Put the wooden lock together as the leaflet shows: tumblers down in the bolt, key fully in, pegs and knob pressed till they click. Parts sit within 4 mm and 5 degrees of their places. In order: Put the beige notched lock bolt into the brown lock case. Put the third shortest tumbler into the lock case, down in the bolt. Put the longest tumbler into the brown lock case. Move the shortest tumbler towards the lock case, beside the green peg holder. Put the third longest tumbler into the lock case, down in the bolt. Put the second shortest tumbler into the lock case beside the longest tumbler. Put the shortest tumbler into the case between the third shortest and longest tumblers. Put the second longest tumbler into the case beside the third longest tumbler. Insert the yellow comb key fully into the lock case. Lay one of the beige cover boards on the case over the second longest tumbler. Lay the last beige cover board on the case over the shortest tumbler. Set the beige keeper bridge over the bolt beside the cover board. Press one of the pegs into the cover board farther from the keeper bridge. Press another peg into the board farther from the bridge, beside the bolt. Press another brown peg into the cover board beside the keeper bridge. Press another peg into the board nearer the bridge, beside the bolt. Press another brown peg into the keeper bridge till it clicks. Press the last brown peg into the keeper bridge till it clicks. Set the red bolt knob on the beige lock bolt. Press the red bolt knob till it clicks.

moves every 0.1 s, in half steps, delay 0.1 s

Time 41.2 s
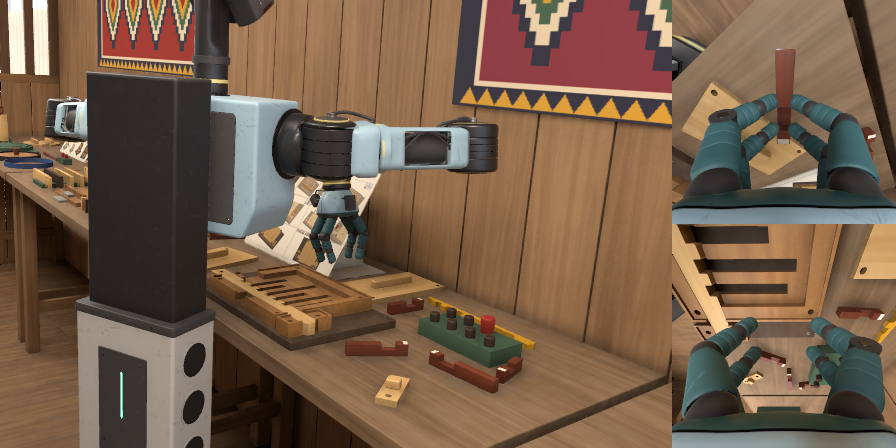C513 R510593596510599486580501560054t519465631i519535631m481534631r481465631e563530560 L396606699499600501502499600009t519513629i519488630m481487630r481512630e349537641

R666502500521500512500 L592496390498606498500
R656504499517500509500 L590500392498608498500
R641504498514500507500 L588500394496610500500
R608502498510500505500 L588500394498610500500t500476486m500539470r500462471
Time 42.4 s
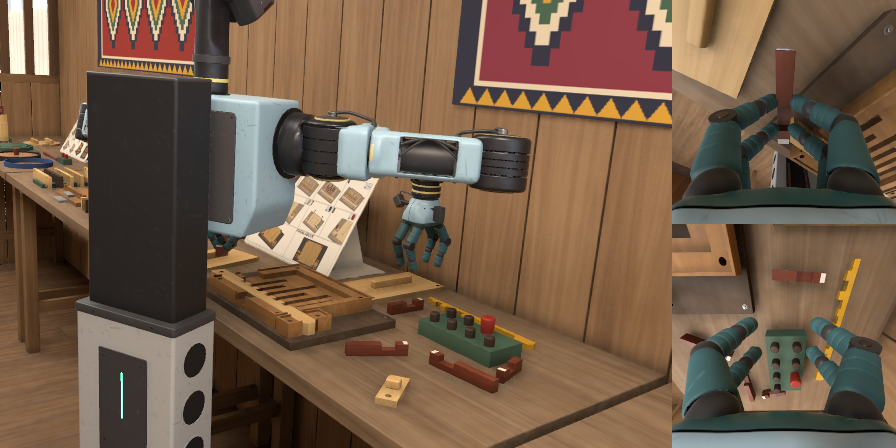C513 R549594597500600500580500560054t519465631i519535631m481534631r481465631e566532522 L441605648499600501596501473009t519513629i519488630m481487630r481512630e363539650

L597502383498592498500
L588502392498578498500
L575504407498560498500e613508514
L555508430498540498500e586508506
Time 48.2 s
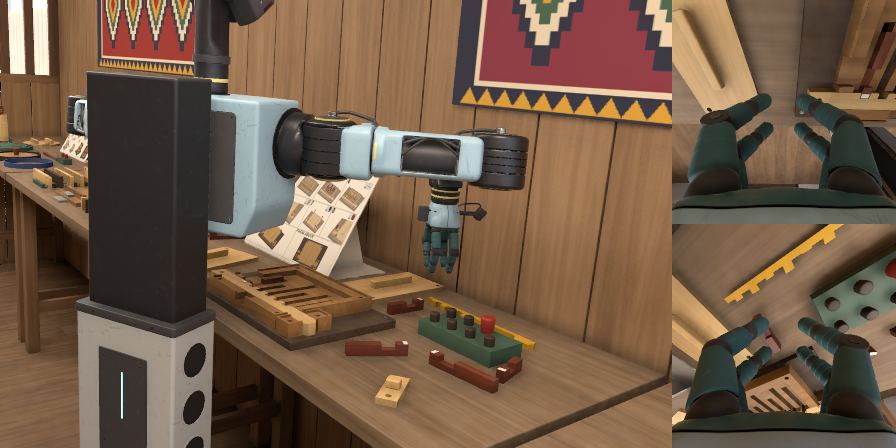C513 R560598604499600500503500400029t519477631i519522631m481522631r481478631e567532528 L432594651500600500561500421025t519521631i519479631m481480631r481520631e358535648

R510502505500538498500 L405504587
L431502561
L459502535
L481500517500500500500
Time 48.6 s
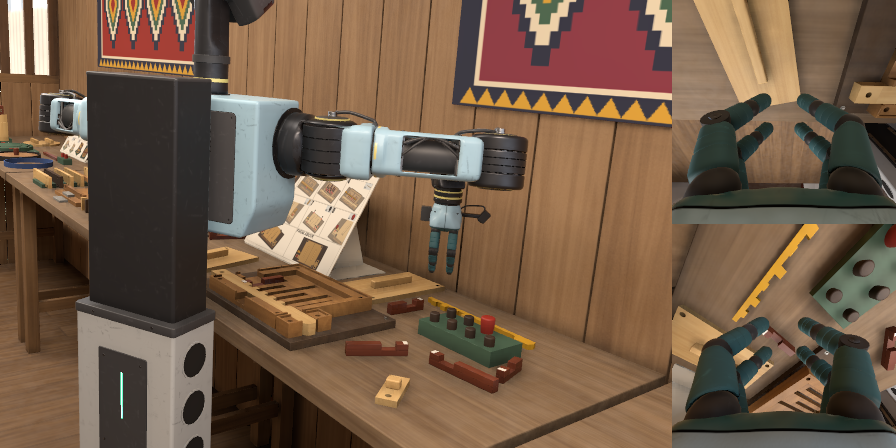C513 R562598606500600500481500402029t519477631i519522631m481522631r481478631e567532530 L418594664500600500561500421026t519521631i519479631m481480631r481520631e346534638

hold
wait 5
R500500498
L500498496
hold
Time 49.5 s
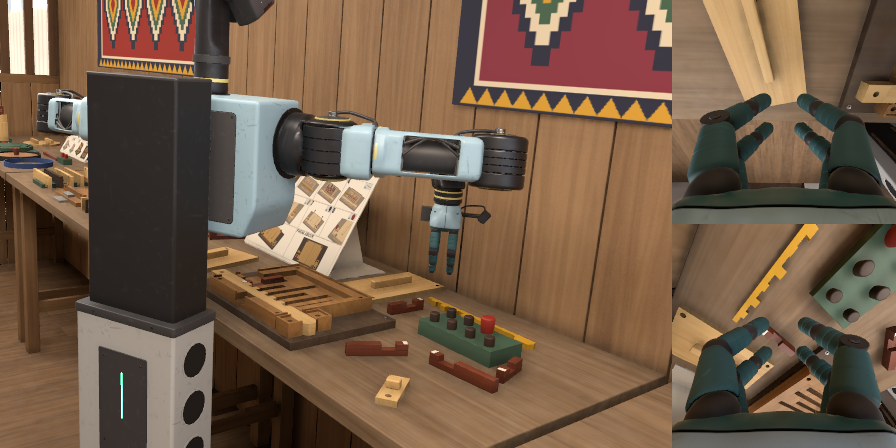C513 R562598606500600500481500402029t519477631i519522631m481522631r481478631e567533530 L416594666500600500561500421026t519521631i519479631m481480631r481520631e345534637

hold
L500500498
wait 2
B500501497
B501503488
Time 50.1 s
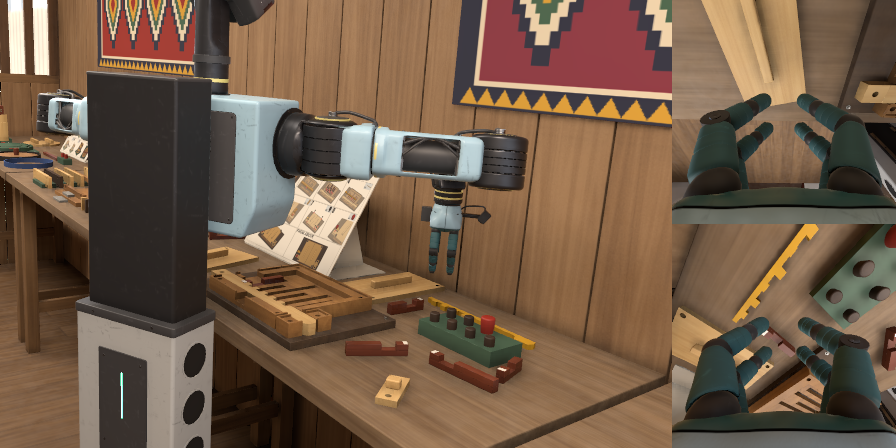C513 R562598606500600500481500402029t519477631i519522631m481522631r481478631e567533530 L416594666500600500561500421026t519521631i519479631m481480631r481520631e345534638

B501506476
B502510463
R498498498 B503513452
B503516442
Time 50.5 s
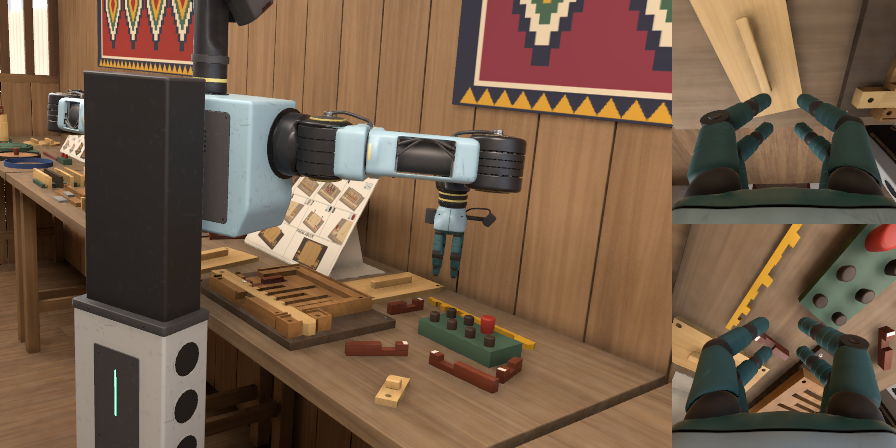C513 R564598598500600500474500403029t519477631i519522631m481522631r481478631e564533523 L423594668500600500555500417026t519521631i519479631m481480631r481520631e350534645

B503518435
B504519429
B505520426
B505520424
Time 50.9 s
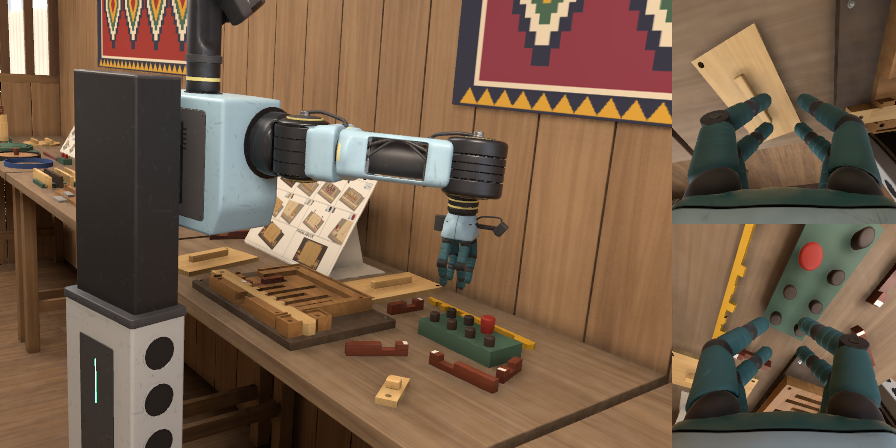C513 R566598578500600500456500410029t519477631i519522631m481522631r481478631e551533504 L440594674500600500538500408026t519521631i519479631m481480631r481520631e365534666

B505520425
B504519429
B504517436
B503515444
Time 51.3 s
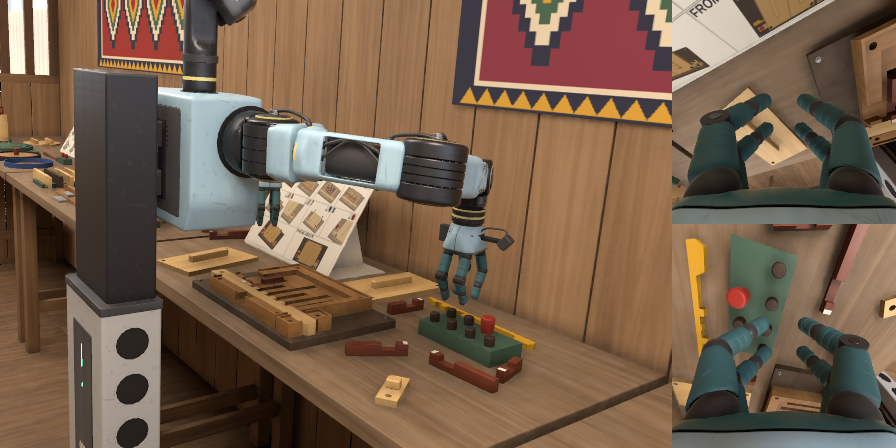C513 R563598555500600500437500423029t519477631i519522631m481522631r481478631e532533486 L463594677500600500517500401026t519521631i519479631m481480631r481520631e387534685

B503513453
B502510464
B501506476
B500503489
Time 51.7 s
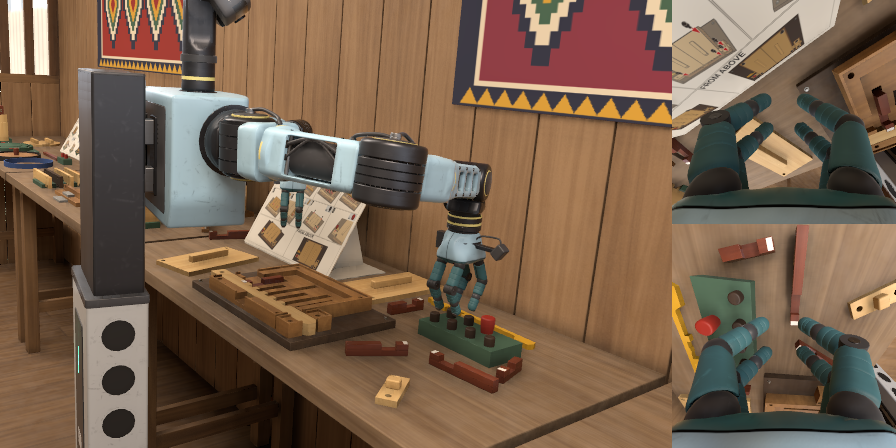C513 R559598541500600500426500433029t519477631i519522631m481522631r481478631e518533476 L477594676500600500502500400026t519521631i519479631m481480631r481520631e404534695

hold
hold
hold
hold
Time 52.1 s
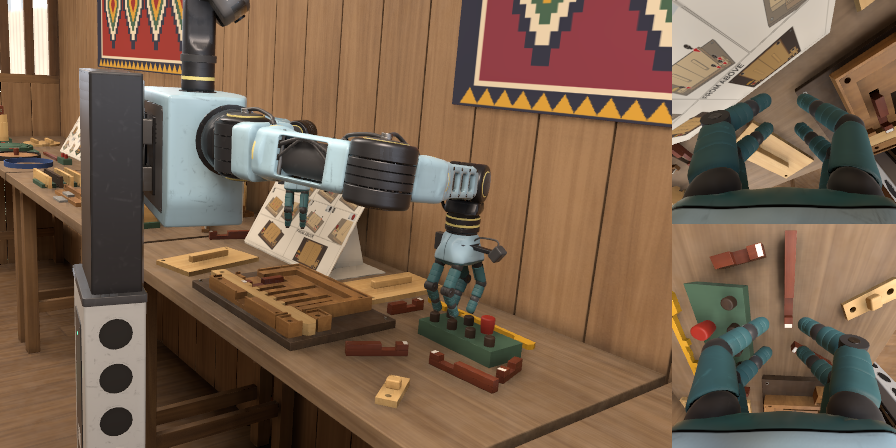C513 R558598539500600500425500434029t519477631i519522631m481522631r481478631e516533475 L479594675500600500500500400026t519521631i519479631m481480631r481520631e406534696

R498518496
R497542492
R497574486500502500500
R497596484
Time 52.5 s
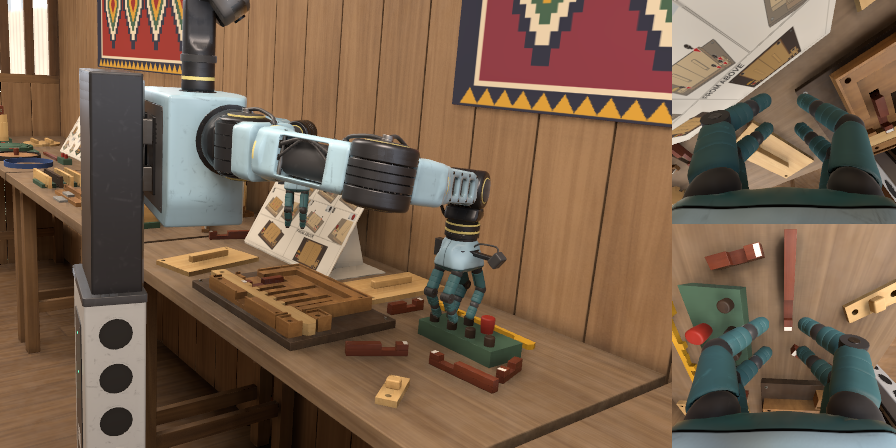C513 R558602538500600500425500434029t519477631i519522631m481522631r481478631e516533475 L479594675500600500500500400026t519521631i519479631m481480631r481520631e406534696

R497596486
R495582490
R496560494
R496542496
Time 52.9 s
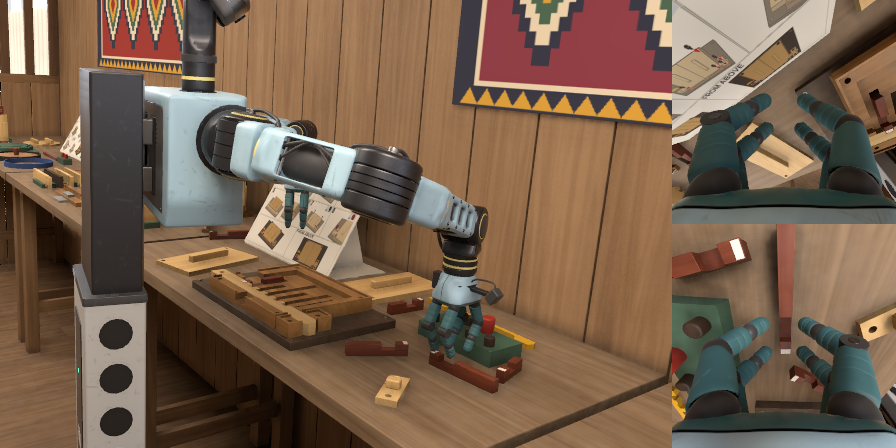C513 R558617536499600500424499435029t519477631i519522631m481522631r481478631e517537476 L479594675500600500500500400026t519521631i519479631m481480631r481520631e406534696

R498524498
hold
R498504500
hold
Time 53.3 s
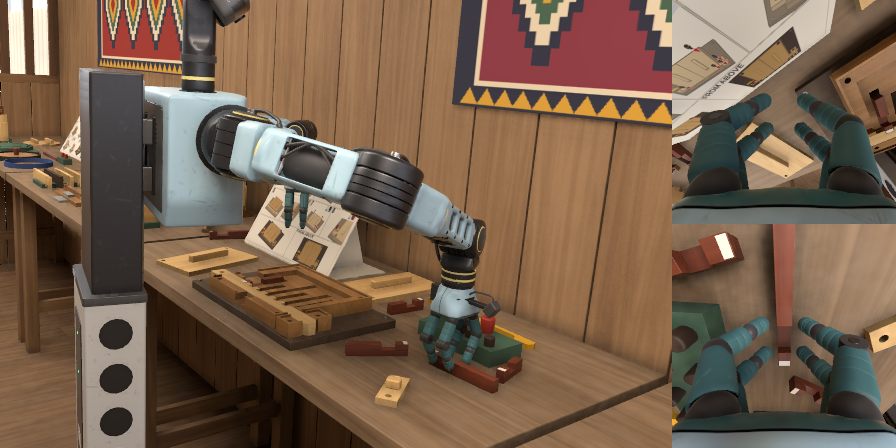C513 R558621536500600500424500435029t519477631i519522631m481522631r481478631e517538477 L479594675500600500500500400026t519521631i519479631m481480631r481520631e406534696

hold
hold
Rt500513500i500489500m500488500r500512500
R496500500500502500500
Rt500508500i500492500m500492500r500508500
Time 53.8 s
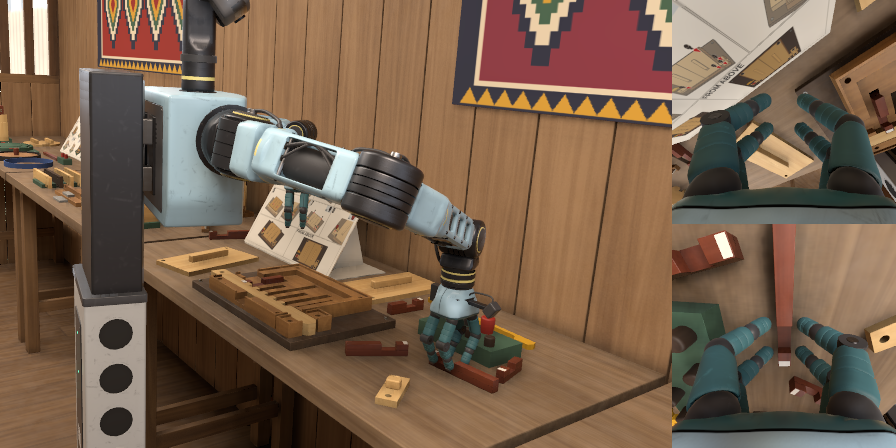C513 R558621536500600500424500435020t519483632i519519631m481518631r481482631e517538477 L479594675500600500500500400026t519521631i519479631m481480631r481520631e406534696

Rt500508496i500488495m500487495r500513495
Rt499515492i500477489m500477488r500522488
Rt499517491i500474486m500473485r500526486
Rt500518490i500471484m500471483r500528483
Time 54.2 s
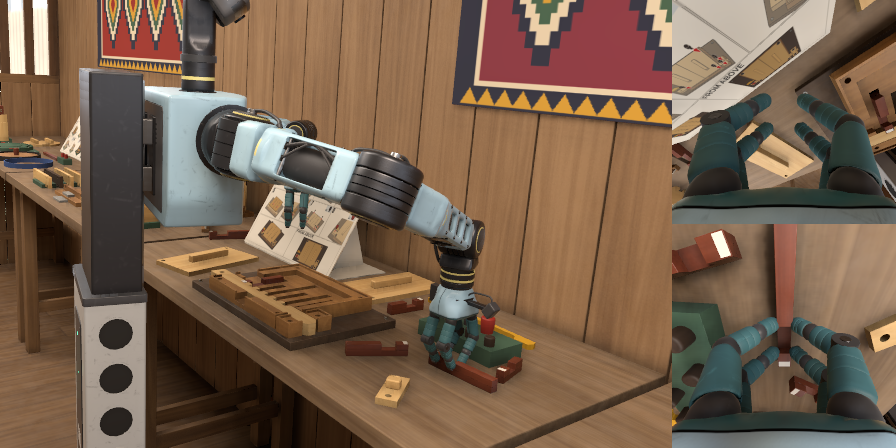C513 R557622536500600500424500435011t519488630i519514631m481514631r481487631e517539477 L479594675500600500500500400026t519521631i519479631m481480631r481520631e406534696

Rt500521489i500467480m500467479r500532480
Rt500522488i500466478m500465477r500534478
R498494500t500523487i500464476m500463475r500535476
R498474500500498500500
